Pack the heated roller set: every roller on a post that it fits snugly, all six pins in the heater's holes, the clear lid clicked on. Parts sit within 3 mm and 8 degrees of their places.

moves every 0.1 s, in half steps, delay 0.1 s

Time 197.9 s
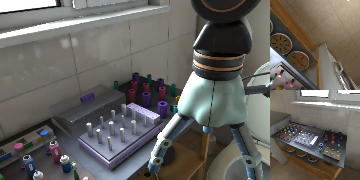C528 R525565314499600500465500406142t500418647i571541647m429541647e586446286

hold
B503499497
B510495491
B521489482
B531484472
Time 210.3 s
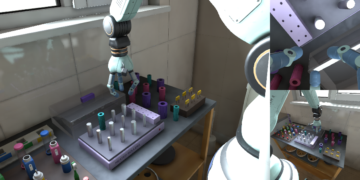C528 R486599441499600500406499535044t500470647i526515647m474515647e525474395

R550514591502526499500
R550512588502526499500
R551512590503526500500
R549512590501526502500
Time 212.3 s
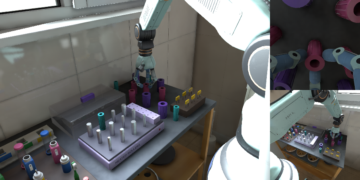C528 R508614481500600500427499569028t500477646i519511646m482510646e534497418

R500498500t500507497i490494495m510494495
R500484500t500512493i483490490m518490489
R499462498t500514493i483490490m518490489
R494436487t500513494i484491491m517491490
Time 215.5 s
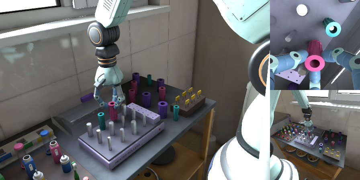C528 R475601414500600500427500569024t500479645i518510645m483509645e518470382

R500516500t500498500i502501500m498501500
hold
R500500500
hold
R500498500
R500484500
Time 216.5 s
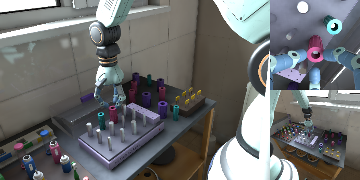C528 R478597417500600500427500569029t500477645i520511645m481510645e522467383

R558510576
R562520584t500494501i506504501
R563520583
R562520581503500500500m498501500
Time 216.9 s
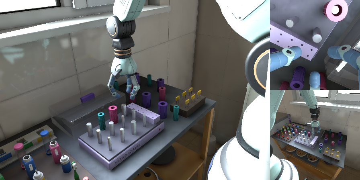C528 R491598435500600499427500569049t500467646i528516646m472516646e527470392

R562522581
R559520581
R556522573
R537528547
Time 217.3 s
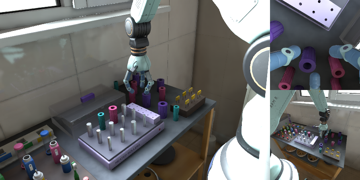C528 R504603452500600500427500569051t500466647i529517646m470517646e532476402

R516530523
R505520506
hold
hold
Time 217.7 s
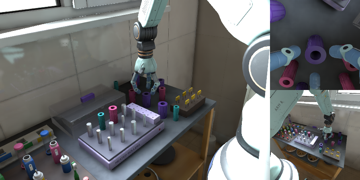C528 R508608457500600500427500569052t500466647i529517646m470517646e533479405

R498498501
R498500501t500501500
R500510500t500505499i495497499m505497499
R500522500t500505500i496498500m504498500
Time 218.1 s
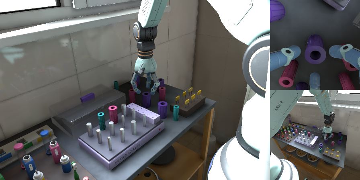C528 R508608457500600501427499569051t500467647i529517646m470517646e532480406

R500526500t500510500i491494500m510495500
R499524498t500503499i497498499m503498499
R500514500t500509497i489494496m511494496
R500506500t500501500i498499500m502499500
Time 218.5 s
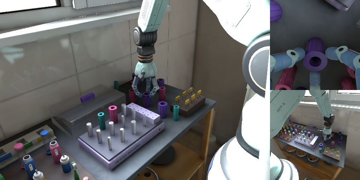C528 R508613457500600500427500569036t500474646i523513646m477513646e531483407

Rt500508498i492495497m509495497
Rt500513496i485491494m516491494
R500498500t500516493i481489490m519489490
R500484500t500515494
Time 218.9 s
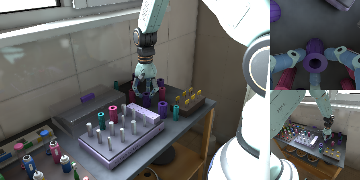C528 R508613457500600501427499569033t500476646i521512646m479513646e531483407

R499464498t500512495i484492493m515490493
R495434494t500509497i487494495m512492495
R490412485
R479408471t500510496i486493494m514492494
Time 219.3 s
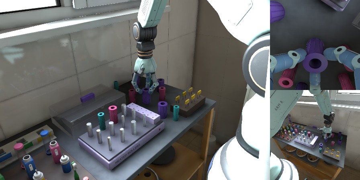C528 R507603456500600501427499569033t500476646i521512646m478512646e534474401

R463416455
R449434438t500513495i484492493m516491493
R441456426t500514494i482491492m518490491
R435478422t500515494i481491491m519489491
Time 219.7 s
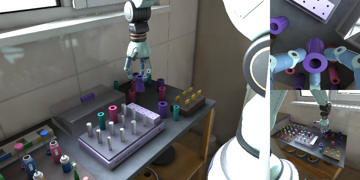C528 R498586445500600501427499569032t500476646i521512646m478512646e533464389

R432492418
R431500417t500509496i487494495m513492494
R432500418t500510496i486493494m514491494
R433502416t500509496i487494495m513492494
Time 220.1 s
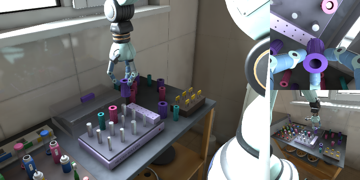C528 R483585427500600501427499569033t500477646i521512646m478513646e528462380

R434502417t500511495i485492493m515491493
R431502417t500510496i487494494m513492494
R432502418t500511495i485493493m515491493
R434502420t500509496i487494494m513492494
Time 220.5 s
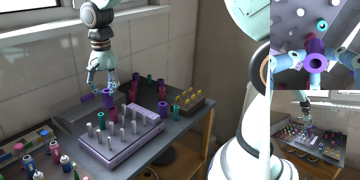C528 R468585408500600501427499569033t500477646i521512646m478512646e521463373

R439504426t500510496i486493494m514492493
R458514449t500509496i487494494m513492494
R480524475i487494495
R494518492
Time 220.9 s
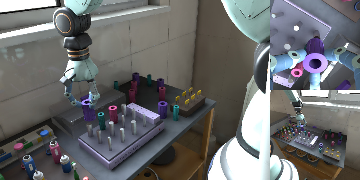C528 R457587395500600501427499569033t500476646i521512646m478512646e515465370

R499508498
hold
hold
hold
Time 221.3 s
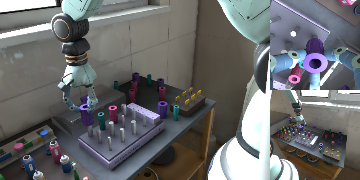C528 R457589394500600500427499569033t500476646i521512646m478512646e515466370

R502506499501500502500
R502512499
R502518499
R500526500
R500538500
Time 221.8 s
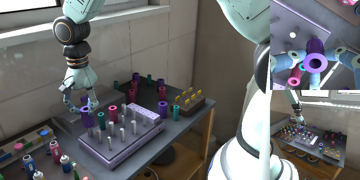C528 R457592394499600501427499569033t500476646i521512646m478512646e513467370

R500550500t500507498i490495496m510495496
R500544500t500502499i497498499m504498499
R500532500t500499500i501501500m499500500
Rt500497500i503502500m497501500
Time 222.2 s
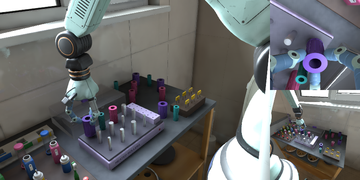C528 R457602394499600501427499569034t500475646i522512646m478513646e509472373

R500504500
hold
Rt500499500i501501500m499501500
R500496500t500498500i501501500
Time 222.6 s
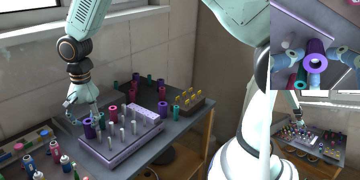C528 R457603394499600501427499569039t500473646i524514646m475514646e509472373

R500484500
R504470505t500498500i501501500
R516460523
R531462544t500495501i504502501m496503501
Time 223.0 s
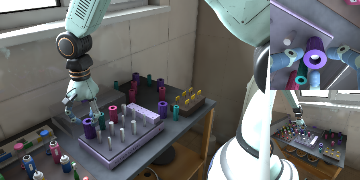C528 R458598395499600501427498569042t500471646i525515646m475514646e512469372

R547480563
R557500578
R559510584i502501500m498501500
R560510585500500500500
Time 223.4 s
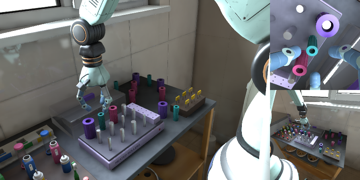C528 R468595410499600501427499569050t500466647i528516647m471517647e519467379

R558508582
R559508581
R559510581
R558510582
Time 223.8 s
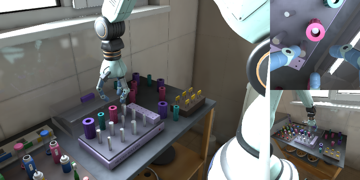C528 R481597428498600500427499569052t500466647i529517647m471517647e524469388

R559510584
R561508582
R561508582
R558508582
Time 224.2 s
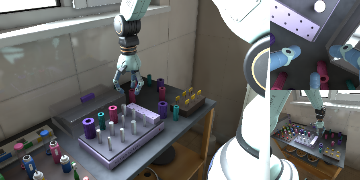C528 R495599446499600500427499569052t500466647i529517647m471517647e529474398

R558510582
R559510584
R561510582
R559508581
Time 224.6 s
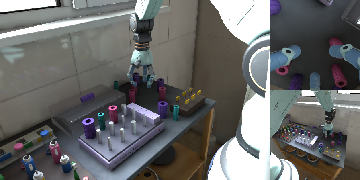C528 R507601465499600500427499569052t500466647i529517647m471517647e535480407

R558508582
R558510582
R558510579502500499500
R552512572
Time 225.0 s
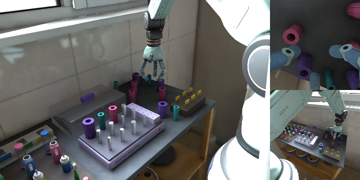C528 R520603483499600500427499569052t500466647i529517647m471517647e542490417

R534520547
R515526521
R505518509
hold
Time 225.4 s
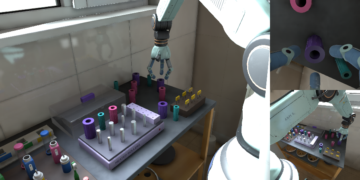C528 R527608492499600500427499569052t500466647i529517647m471517647e544496421

hold
R499500498
R499502498t500502499i498499499m502499499
R500510500t500501500i499499500m501499500
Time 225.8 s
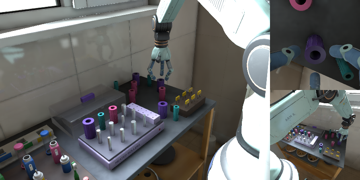C528 R527608492499600501427499569052t500466647i529517647m471517647e544496421

R500522500t500507500i495497500m505497500
R500526500t500501500i499499500m501499500
R500526500t500507498i491495497m509495497
R500516500t500506500i496498500m504498500
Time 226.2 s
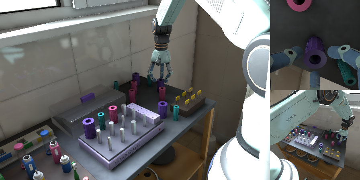C528 R527612492499600501427499569044t500470647i526515646m474515646e544499423

Rt500504500
Rt500503501i498499502m502499502
Rt500498500i502501500m503498500
Rt500504499i495497498m505497498
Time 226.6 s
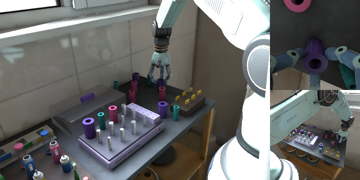C528 R527614492499600501427499569035t500475647i522513647m478513647e544500423

Rt500511496i487493494m512493494
Rt500517493i480489490m518489490
Rt500513494i483490492m516491492
Rt500510496i487492494m513493494
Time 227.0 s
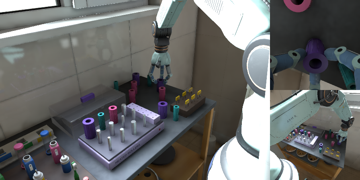C528 R527614492499600501427499569031t500477646i521513646m480511646e544500423

hold
hold
R500482500
R499464498
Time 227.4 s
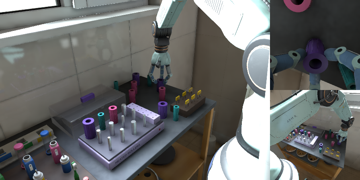C528 R527612492499600501427499569032t500477646i521513646m480512646e544499422

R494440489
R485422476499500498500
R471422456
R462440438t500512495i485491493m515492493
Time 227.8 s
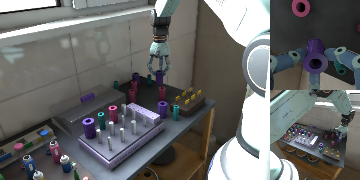C528 R524598487500600501427499569032t500477646i521513646m480512646e543487416

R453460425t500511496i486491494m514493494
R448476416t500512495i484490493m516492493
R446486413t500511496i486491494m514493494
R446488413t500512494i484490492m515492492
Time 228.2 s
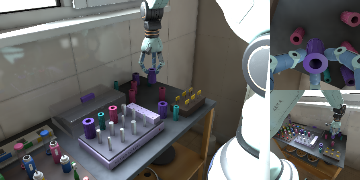C528 R513591469500600501427499569031t500477646i521512646m480512646e538475404

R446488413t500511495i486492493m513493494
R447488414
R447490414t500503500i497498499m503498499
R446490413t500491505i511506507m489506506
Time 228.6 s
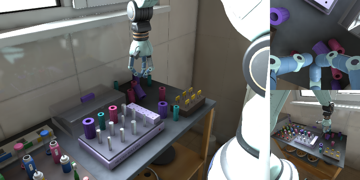C528 R501589449500600501427499569005t500488641i508505640m492505640e534467393

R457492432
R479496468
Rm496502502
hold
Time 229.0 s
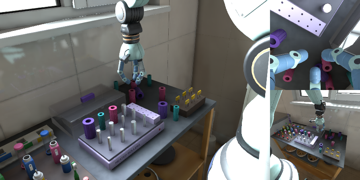C528 R495588440500600501427499569027t500478646i519511647m481511646e532465388

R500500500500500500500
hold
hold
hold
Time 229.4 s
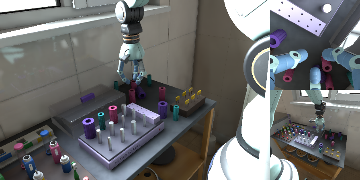C528 R495588440500600501427499569028t500478646i519511647m481511646e532465388

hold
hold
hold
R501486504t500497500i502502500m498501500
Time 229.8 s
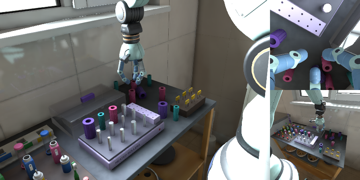C528 R495588440500600501427499569028t500478646i519511647m481511646e532465388

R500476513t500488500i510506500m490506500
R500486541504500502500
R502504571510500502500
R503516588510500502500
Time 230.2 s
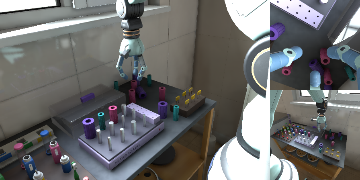C528 R495585449499600504427496569049t500467646i528516647m472516646e533466391

R503524594510500502500
R501526595511500504500
R501526595511500504500
R501526595511500504500
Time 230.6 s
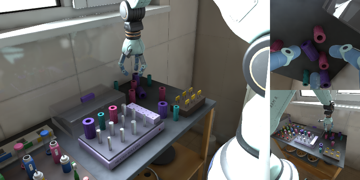C528 R495590470497599511428490568051t500466646i529517647m471517646e531476402

R502528597513500503500
R501526595513500503500
R501526595511500504500
R501526595511500504500
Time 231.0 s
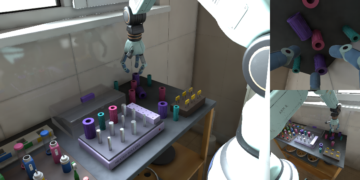C528 R495596491495598518428484567051t500466646i529517647m471517646e531490412

R504526596514500504500
R502526590511500504500
R501528582511500504500
R501532554
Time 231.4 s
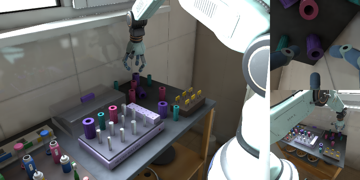C528 R496602511492596525428477566051t500466646i529517647m471517646e532507421

R499530524
R499518508503500500500
hold
hold
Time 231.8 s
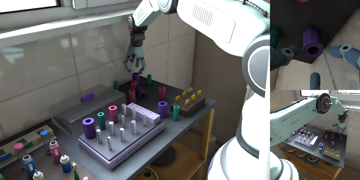C528 R496606514492596527428476565051t500466646i529517647m471517646e532512423

R499510498i499499500m501499500
R499520498t500504499i494497498m505497498
R500532500t500500501i499500500m500499500
R500536500t500504499i495497498m505497498
